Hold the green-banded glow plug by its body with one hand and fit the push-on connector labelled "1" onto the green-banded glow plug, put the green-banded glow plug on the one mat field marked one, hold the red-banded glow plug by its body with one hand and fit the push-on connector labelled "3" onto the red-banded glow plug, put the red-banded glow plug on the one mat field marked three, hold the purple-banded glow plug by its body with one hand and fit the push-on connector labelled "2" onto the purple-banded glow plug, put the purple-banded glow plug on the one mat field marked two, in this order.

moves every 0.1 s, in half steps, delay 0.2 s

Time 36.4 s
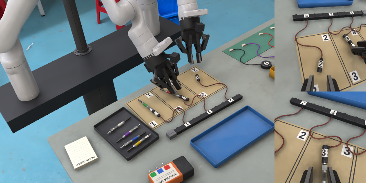C540 R508689479545584468442500418024e428567537 L529682507504582443405486473022e529547590

R468480471500474502500 L500502500501504498500
R463486460500472502500 L498500499501504498500
R466486465502470500500 L502500501501502498500
R464490464502472501500 L500498500501504498500
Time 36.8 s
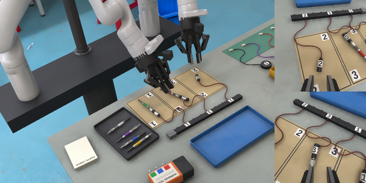C540 R502683473548584475456499410016e420558523 L529682507504583444404488475022e528547590

R466490463502472501500 L502500500503504497500
R468488463502470500500 L500500500503504497500
R463490460502470501500 L498500500503506497500
R463490460502468501500 L500500500503506497500
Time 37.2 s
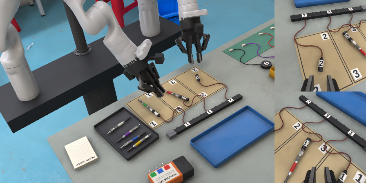C540 R494681465551585486476498403014e408552498 L529682507504583445403490478022e527547590

R462492456502466501500 L500500500503506495500
R457496451502464501500 L500502500503506495500
R455498452502462501500 L500500500503506495500
R455504452502464501500 L500500498503506497500
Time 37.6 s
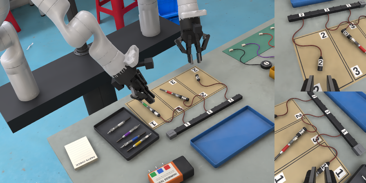C540 R486678456552585499501498400014e395553478 L529682507505585447402494482022e525546589

R455510454502464501500 L500500500503506497500
R455512452502462501500 L500502502503506497500
R454512450502462501500 L500500500503506497500
R455510452502464501500 L500500500501504498500
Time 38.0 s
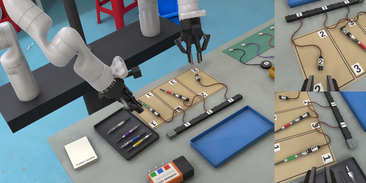C540 R476679446549586513529498404014e384557462 L530682507505586449401497486022e524546589

R455512454503464503500 L502500500501502498500
R458510455503466503500 L500500500501502498500
R464510462502470501500
R472508472500478502500
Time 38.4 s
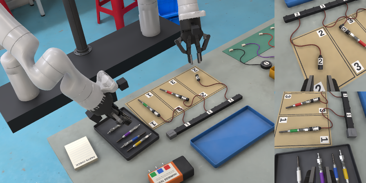C540 R466681435543587526554499416014e377565450 L530682507505586450401499489022e523546588

R486506485500488502500
R495502495
hold
hold
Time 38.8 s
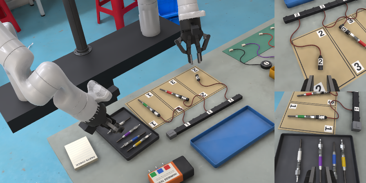C540 R461682430538587532566500424014e376571443 L529682507505587450401500490022e523546588

hold
hold
hold
R502500501
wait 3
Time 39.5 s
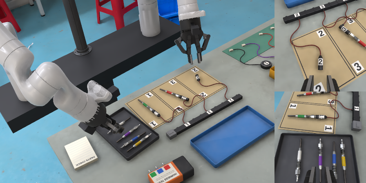C540 R461682430538587532565500424014e376571443 L529682507505586450401500490022e523546588

R508506506 L502506491502502500500
R516512513 L501512479
R527520524502498500500 L501520465
R532524527 L504526458
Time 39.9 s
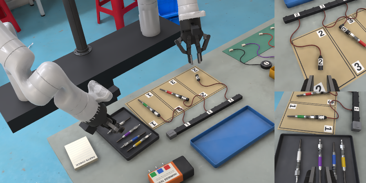C540 R461682430538587532565500424014e377572443 L530682506505587450400500490022e523546587

R530528528 L505528462
R521526519 L503526472
R513522509 L501520481
R508518508 L501518489
